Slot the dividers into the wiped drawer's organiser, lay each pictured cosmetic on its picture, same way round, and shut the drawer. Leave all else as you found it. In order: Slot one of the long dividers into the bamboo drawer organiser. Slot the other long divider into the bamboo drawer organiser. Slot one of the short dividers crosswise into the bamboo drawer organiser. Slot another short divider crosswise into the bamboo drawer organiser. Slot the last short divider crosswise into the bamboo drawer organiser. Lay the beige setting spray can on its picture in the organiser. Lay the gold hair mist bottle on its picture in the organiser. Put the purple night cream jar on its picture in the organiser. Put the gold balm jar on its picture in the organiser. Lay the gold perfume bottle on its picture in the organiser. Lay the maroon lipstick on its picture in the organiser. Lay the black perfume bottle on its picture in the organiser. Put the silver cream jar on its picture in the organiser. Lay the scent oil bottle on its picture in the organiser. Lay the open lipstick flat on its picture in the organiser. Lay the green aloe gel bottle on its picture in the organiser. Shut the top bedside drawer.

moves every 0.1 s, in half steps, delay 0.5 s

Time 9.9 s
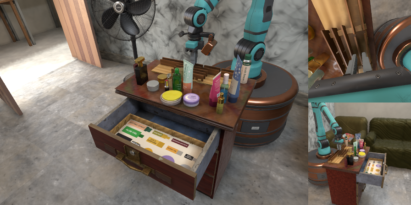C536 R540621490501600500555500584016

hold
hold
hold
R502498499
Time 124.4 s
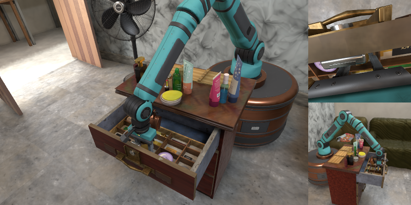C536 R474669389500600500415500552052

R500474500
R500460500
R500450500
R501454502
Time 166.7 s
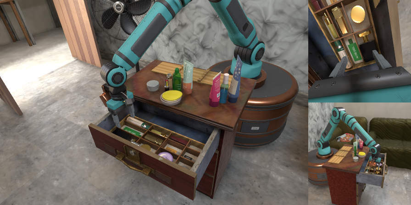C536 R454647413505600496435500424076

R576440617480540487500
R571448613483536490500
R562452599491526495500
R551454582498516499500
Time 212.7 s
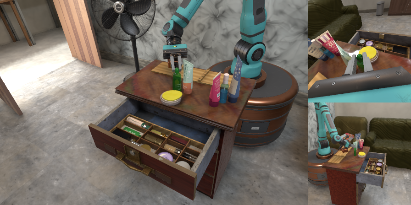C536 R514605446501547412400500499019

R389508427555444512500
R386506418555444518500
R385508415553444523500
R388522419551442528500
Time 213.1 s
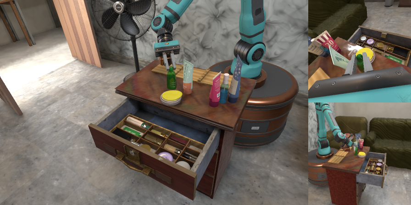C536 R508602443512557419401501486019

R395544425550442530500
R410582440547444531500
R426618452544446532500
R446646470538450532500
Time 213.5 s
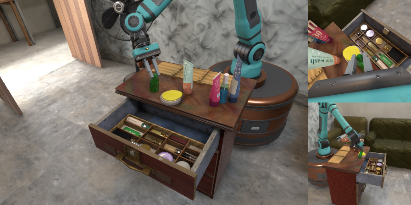C536 R491603432530578446410505458019

R462658484532456530500
R474648494526462528500
R483628498520470523500
R488596501514476517500
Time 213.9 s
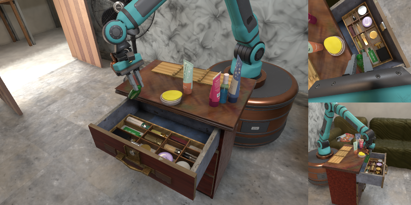C536 R472612419528595483428509431019

R494564502510484512500
R498534501
hold
hold
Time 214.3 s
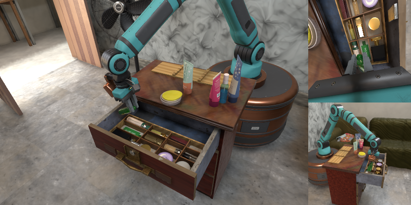C536 R465635416514599506445513417019

hold
R501498502
hold
hold
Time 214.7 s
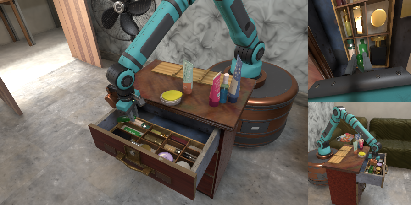C536 R463646416507599512452514414019

hold
R501498502
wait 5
R501510502
R501526502
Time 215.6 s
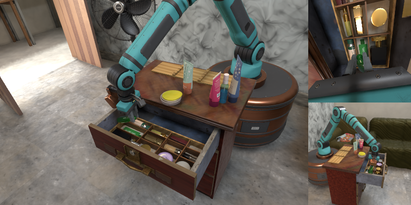C536 R463647416507599512452514414019

R501542502
R500550500
R500550500
R502546499500502500500
R505538497
R510532494500506500500
R514530492
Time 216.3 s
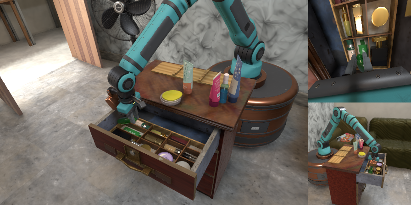C536 R463650416507599512452514414019

R514530492498506501500
R512534493498506501500
R510534497498506501500
R510532497500506500500
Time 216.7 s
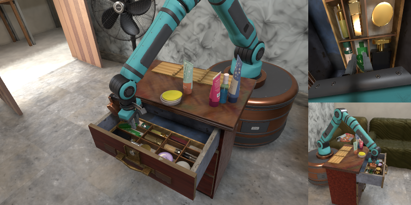C536 R463658416507599512451514414019

R507532496500506500500
R507528496
R505522497
R504514499
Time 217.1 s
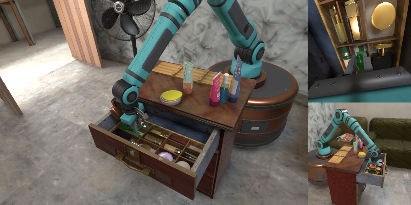C536 R465663415507599512449514415019

hold
hold
R500498500
hold
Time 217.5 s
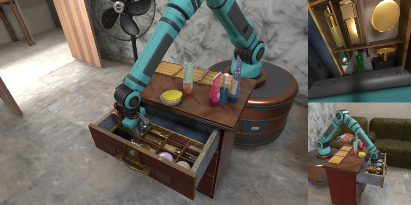C536 R466669414507599512446514417019

hold
R500498500499502498510
R500498500499502498504
hold
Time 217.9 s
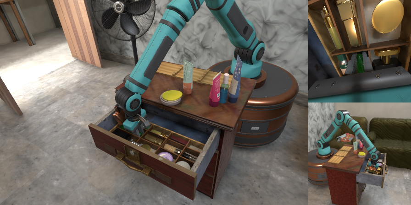C536 R467671414507599512446514417019

R500496500500500500500
R500488500
R501474497
R499458496
R498444494
R497442495
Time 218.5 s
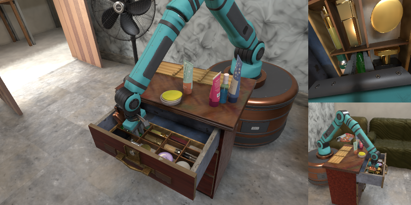C536 R467671414508599512445514418023

R498452497
R499466498
hold
hold
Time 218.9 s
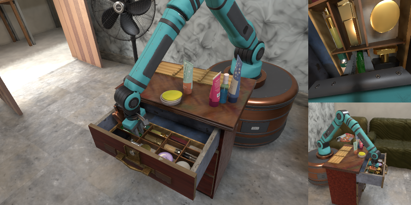C536 R467668414508599512445514418023

hold
hold
hold
hold
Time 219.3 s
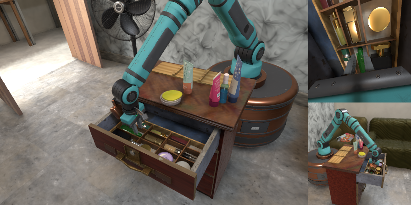C536 R466661413508599512445514418023

hold
R506484487498492501500
R510470472497482499500
R517444443497468499500
R525426419494454499500
R532414395494442497500
R537408378493434495497
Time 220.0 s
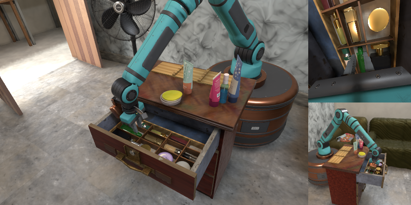C536 R466660413508599512445514418023

R540412365493428492500
R539418356491426490500
R539430349492426487500
R538442347493428486496
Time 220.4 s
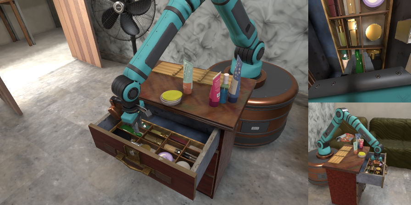C536 R468653406506599511457513411023

R537464351495428484500
R535484364496428483500
R532518386498426481500
R530548409500426481500
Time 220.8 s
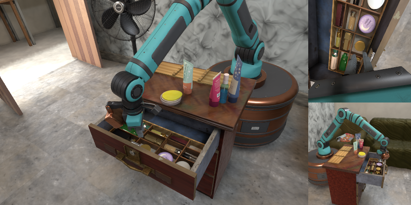C536 R474638383506599510498510400020

R523584438502428481500
R519608460503432483500
R514616485505442486500
R508608500505452488500
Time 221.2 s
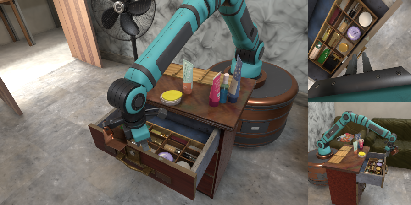C536 R479633362510599510533507406016

R507582507505466493500
R503556510502478496500
R503530508
hold
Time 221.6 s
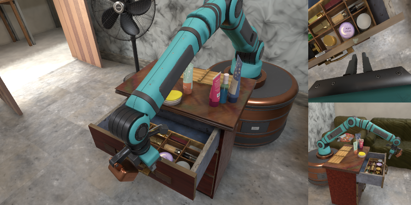C536 R483643349514598516568502426016

hold
R500498500500500500500
hold
hold
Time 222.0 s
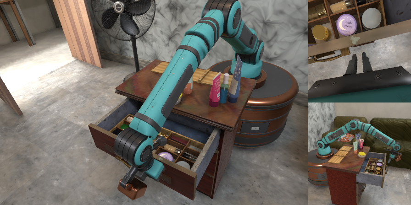C536 R484659350515596523583500444016

R504496509
R508496516
R511496524
R514496524
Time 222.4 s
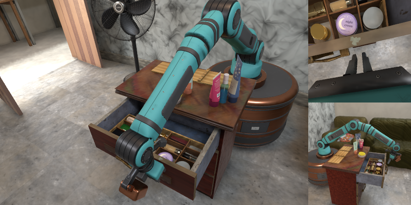C536 R485661350515596523584500445016

R515498526502500499500
R516496528503500498500
R521498536507500496500
R527498545509500492500
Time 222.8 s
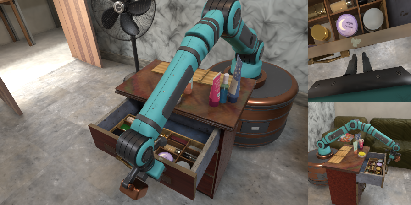C536 R485661351515596523583500445016

R538498561514500488500
R547498572518500488500
R555498584522500486497
R558498589523500485500
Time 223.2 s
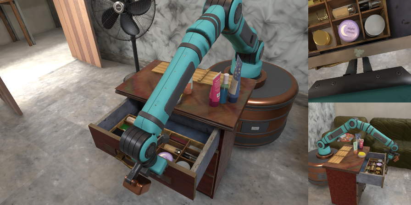C536 R487661355515596524584500445016

R559496593525500484500
R559496593525500484500
R559496593525500484500
R559496593525500484500
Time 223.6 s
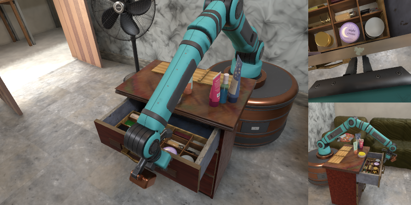C536 R493661363520593530583500445016

R559496590525500484500
R558496589525500484500
R555494584523500485500
R548494576522500486500
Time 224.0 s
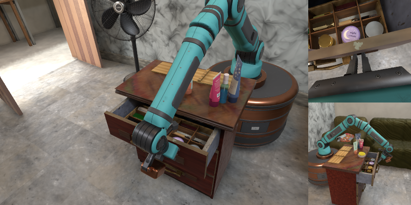C536 R502661377528586542583500445013

R541494566518500488500
R533496555515500490500
R525496538510500493500
R518496527507500496500
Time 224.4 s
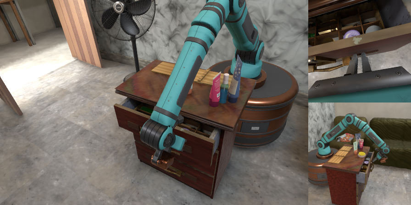C536 R510661390534578552583500445013

R510496515
hold
hold
R502498503
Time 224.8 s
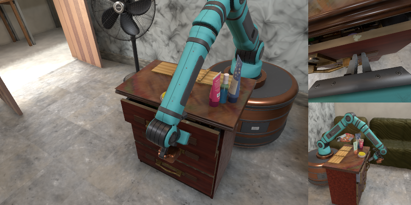C536 R518661401540569561583500445013

hold
hold
R502498503
R504498507
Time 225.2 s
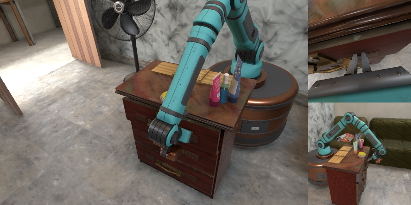C536 R519661403541567562583500445013

R507498510
R509498513
R510498515
R510498515
